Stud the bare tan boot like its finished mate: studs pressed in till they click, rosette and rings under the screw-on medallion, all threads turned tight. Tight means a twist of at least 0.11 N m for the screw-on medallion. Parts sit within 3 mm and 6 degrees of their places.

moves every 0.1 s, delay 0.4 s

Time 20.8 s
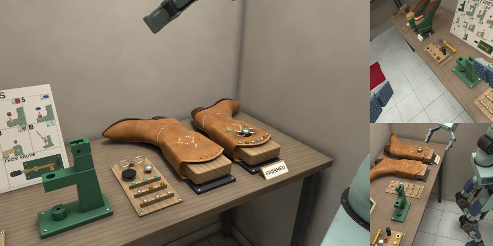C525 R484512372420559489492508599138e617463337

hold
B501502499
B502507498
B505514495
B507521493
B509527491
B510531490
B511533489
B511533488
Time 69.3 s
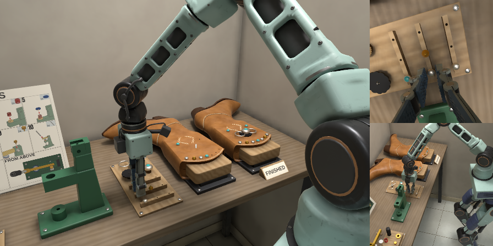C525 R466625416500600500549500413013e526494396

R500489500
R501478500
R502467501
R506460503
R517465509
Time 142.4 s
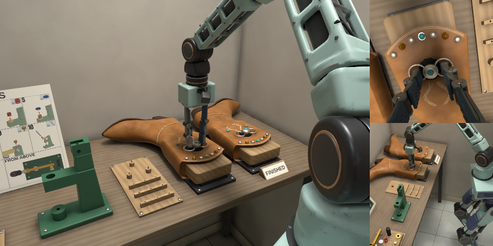C525 R507607455500600500420500440037e548487396

R500500500500448500500
R500500500500449500500e517510507
R501500500500448500500
R500500500500448500500
R499500500500448500500
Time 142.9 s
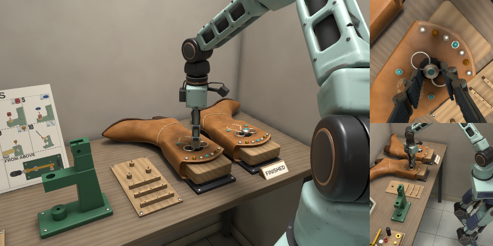C525 R507607455500600500504500400037e556491399

R500501500500448500500
R500501500500450500500e514512506
R501502499500462500500
R500503500500475500500
R500503500500488500500
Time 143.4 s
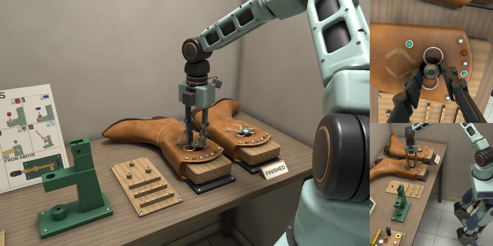C525 R507607455500600500585500448037e564496402

hold
hold
R500500500500500500463
hold
hold
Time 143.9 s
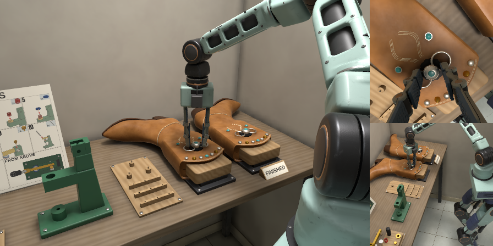C525 R507609455500600500600500497037e568501405

hold
hold
hold
hold
hold
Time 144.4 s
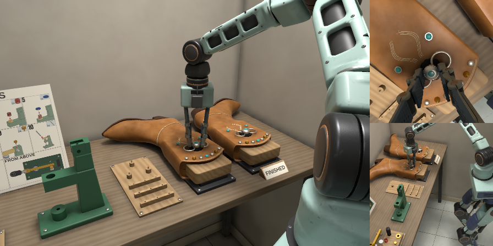C525 R507609455500600500600500497027e568501405

R500500500500523500500
R499500500500546500500
R499500500500555500500e488489494
R499500500500555500500
R499500500500555500500
R499499500500556500500
R499499499500555500500e486490494
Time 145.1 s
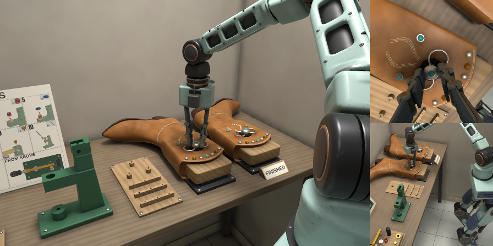C525 R507609455500600500594500465027e565498404

R499499499500555500500
R499499499500554500500
R499499499500555500500
R499499499500555500500
R499499499500554500500
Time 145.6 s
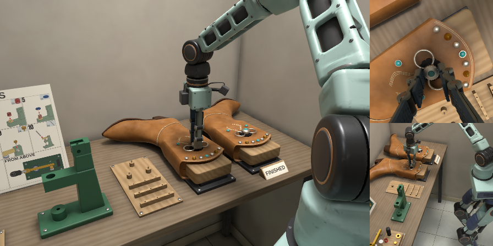C525 R507609455500600500516500401027e558492400

R499499499500556500500e486494494
R499499499500555501500
R499499499500555501500
R499499499500555501500
R498499499499555501500
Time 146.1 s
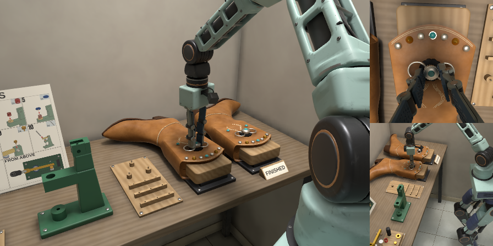C525 R507609455500600500424500435027e549488396

R498499499499555501500
R498499499500554500500
R498499499500554500500e486498494
R498499499500555501500
R498499499500556501500
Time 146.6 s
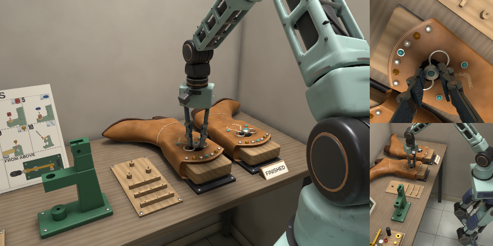C525 R507609455500600500405500532027e540485393

R498499499500555500500
R498499499500554500500
R498499499500554501500
R497499499500554501500e486502494
R497499499499555500500
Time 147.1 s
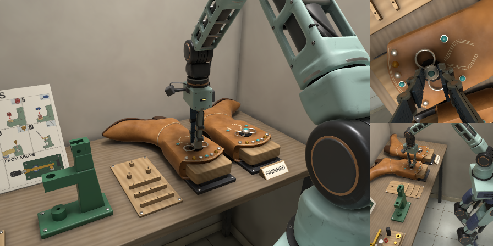C525 R507609455500600500479500598027e532485390

R499499498499552500500
R499500497500533500500
R499500497
R498500497499503500500
hold
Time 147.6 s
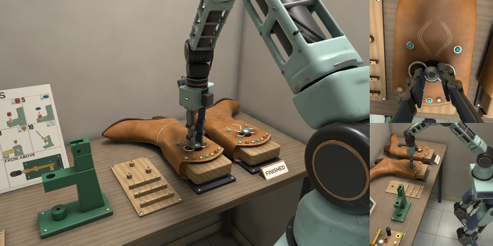C525 R507609456500600500572500569027e523486387

hold
R498500497499512501500e492502498
R498500497499524501500e481505494
R498501497499529500500e470511490
R498501497499523500500e466514488
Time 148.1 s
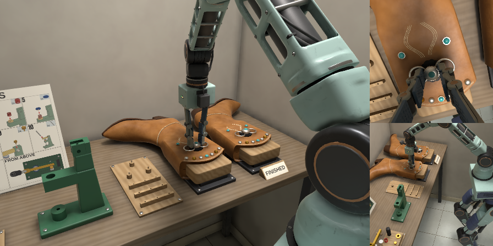C525 R507609456500600501589499545027e520486385

R497501498499512500500
hold
hold
R497501498500501500517
hold
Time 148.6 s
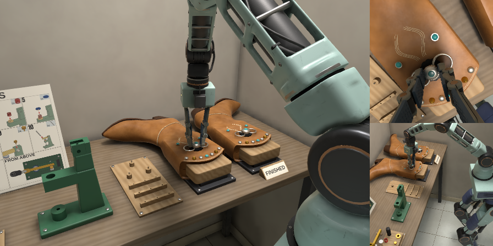C525 R508608455500600500599500511027e509490382

hold
R500501499
R501499500
R501489500
R501478499500499500516e499492490
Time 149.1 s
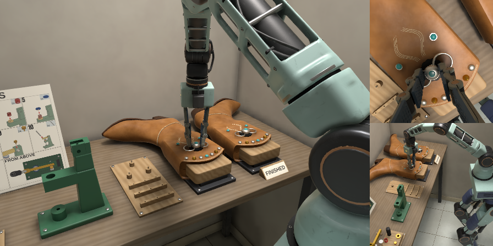C525 R507608455500600501600500507033e507490381

R501475498506497501500e496485478
R500479496513494503500e500476468
R502479494517493504500
R503480493517493503500
R504480492517493503500
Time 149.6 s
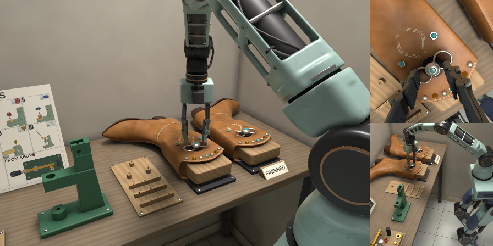C525 R507604455500600501600500507049e507489379

R504482491516493503500
R504483489516493504500
R504485488516493504500
R505489491512495502500
R503494496506497501500
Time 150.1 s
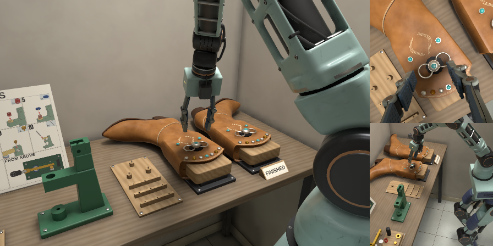C525 R508592452492595529598502520060e514473361

R501497498503498501500
R502498498503499501500
R501498497503499501500
R501498497503498501500
R502498497503498500500
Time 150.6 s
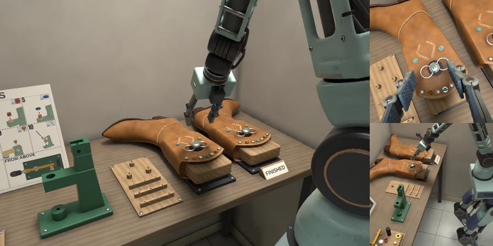C525 R510586447484586549595501531060e532462352

R503499497503499500500
R500499496503499501500
R501496498504499501500
R503494497505498501500e527499502
R502494495506497501500e527499501
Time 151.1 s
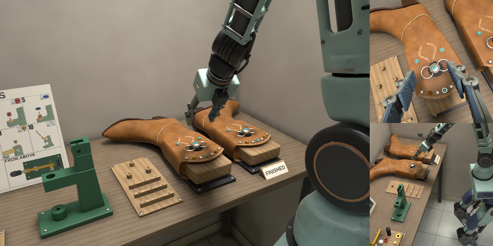C525 R511584446481582554594500533060e541461352

R503494494507497502500
R502494494507496502500
R501494494506496502500
R501496496504498502500
R500499499502499501500
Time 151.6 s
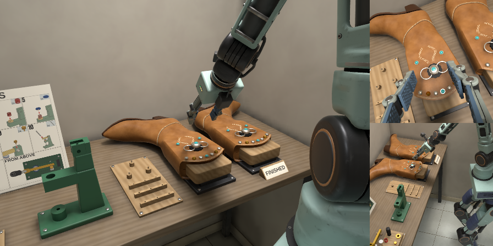C525 R512583443479577560593498536060e554460354

hold
hold
hold
hold
hold
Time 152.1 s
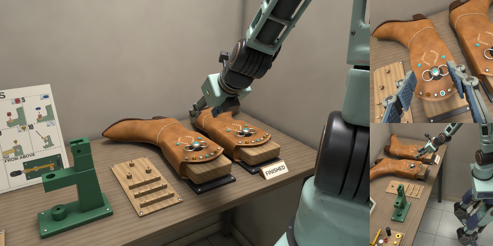C525 R512580441474571566592497540060e560460352

hold
hold
hold
hold
hold
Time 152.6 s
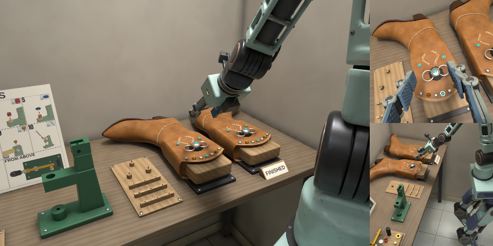C525 R512580441474571566592497540060e560460352

hold
hold
hold
hold
hold
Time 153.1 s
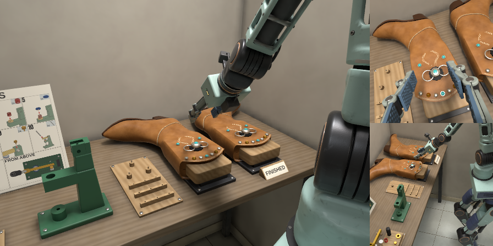C525 R512580441474571566592497540060e560460352

done
